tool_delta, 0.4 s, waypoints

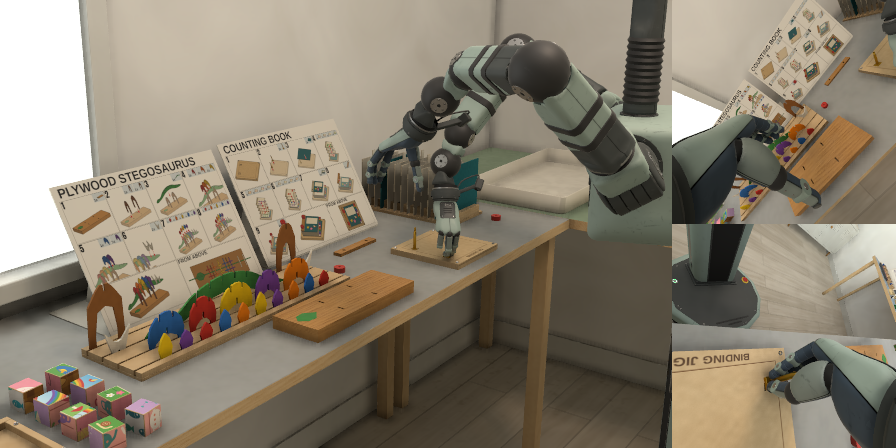R 257 664 1940, -4 96 27, 2 27 -96, 0, tips 12 30 105, 20 42 105, 5 42 105, -8 34 53. L 119 428 1655, -1 100 0, 76 1 -65, 81, tips 13 10 103, 18 -89 104, 3 -89 105, -11 -90 102. Base. Camera 694, 0 30 96, 100 0 0

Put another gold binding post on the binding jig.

R500502503480502500500t500503499i500499500m500500500r500500501 L500500500 B500500500
